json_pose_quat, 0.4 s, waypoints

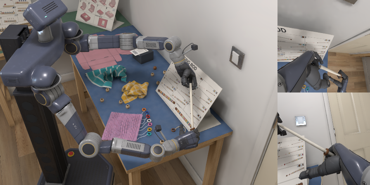R 740 -168 904, 48 78 -40, 80 -20 57, 38, tips 60 -13 115, 20 40 66, 6 40 64, -10 37 59, -15 24 70. L 711 -37 1057, 7 -82 -57, -59 -50 64, 20, tips 17 -22 107, 17 -71 108, 7 -44 71, -10 -41 61, -22 -40 55. Base. Camera 560 -1169 1953, -7 77 -63, 100 7 -2
{"right": {"position": [0.740, -0.168, 0.904], "rotation": [0.096, -0.553, -0.626, -0.541], "gripper": 0.038, "thumb": [0.060, -0.013, 0.115], "index": [0.020, 0.040, 0.066], "middle": [0.006, 0.040, 0.064], "ring": [-0.010, 0.037, 0.059], "little": [-0.015, 0.024, 0.070]}, "left": {"position": [0.711, -0.037, 1.057], "rotation": [0.429, 0.848, -0.261, 0.172], "gripper": 0.020, "thumb": [0.017, -0.022, 0.107], "index": [0.017, -0.071, 0.108], "middle": [0.007, -0.044, 0.071], "ring": [-0.010, -0.041, 0.061], "little": [-0.022, -0.040, 0.055]}, "base": [0.000, 0.000, 0.000]}

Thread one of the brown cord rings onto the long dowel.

{"right": {"thumb": [0.060, -0.013, 0.116], "index": [0.020, 0.040, 0.065], "ring": [-0.012, 0.040, 0.058], "little": [-0.012, 0.024, 0.069]}, "left": {"position": [0.710, -0.024, 1.067], "middle": [0.007, -0.044, 0.073], "ring": [-0.010, -0.041, 0.063], "little": [-0.022, -0.040, 0.058]}}
